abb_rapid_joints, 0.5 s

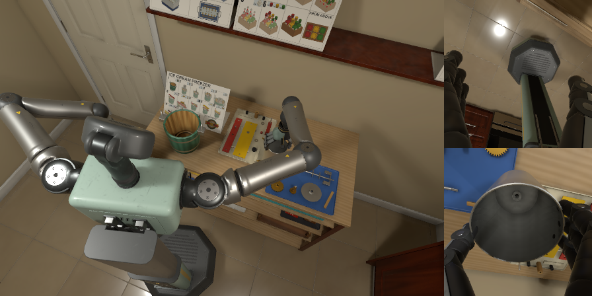R joints 107 69 -118 82 -79 8 11, 500 -537 246, -1 1 -100, -3 100 1, 103, tips 0 -62 145, 23 55 147, 0 59 147, -23 54 147. L joints 111 54 -126 133 -68 -4 -98, 381 257 222, 1 0 -100, 14 -99 0, 126, tips 0 76 145, 23 -74 147, 0 -74 147, -23 -74 147. Torso joints 921. Base. Camera -224 -286 1327, 53 3 -85, 10 -99 3
T_ROB_R: MoveAbsJ [107.3,68.5,-118.3,82.0,-79.1,8.2,11.2], vmax, fine, tool0;
T_ROB_R: g_MoveTo 103.1;
T_ROB_R: Set_thumb [0.0,-61.9,145.3];
T_ROB_R: Set_index [23.0,54.8,147.0];
T_ROB_R: Set_middle [0.0,58.9,146.8];
T_ROB_R: Set_ring [-23.0,54.3,147.0];
T_ROB_L: MoveAbsJ [110.9,54.5,-125.8,132.9,-68.1,-4.1,-97.9], vmax, fine, tool0;
T_ROB_L: g_MoveTo 126.1;
T_ROB_L: Set_thumb [0.0,75.7,144.9];
T_ROB_L: Set_index [23.0,-74.1,146.5];
T_ROB_L: Set_middle [0.0,-74.1,146.5];
T_ROB_L: Set_ring [-23.0,-74.1,146.5];
Set_torso [921.4];
Set_base [0.0,0.0,0.0];

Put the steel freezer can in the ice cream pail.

T_ROB_R: MoveAbsJ [114.8,54.9,-123.8,85.1,-78.4,15.5,25.6], vmax, fine, tool0;
T_ROB_R: g_MoveTo 88.0;
T_ROB_R: Set_thumb [0.0,-38.0,146.2];
T_ROB_R: Set_index [23.0,42.8,147.0];
T_ROB_R: Set_middle [0.0,43.9,147.8];
T_ROB_R: Set_ring [-23.0,43.2,147.9];
T_ROB_L: MoveAbsJ [110.9,54.6,-125.8,133.1,-68.1,-4.2,-97.8], vmax, fine, tool0;
Set_base [0.0,0.2,0.0];
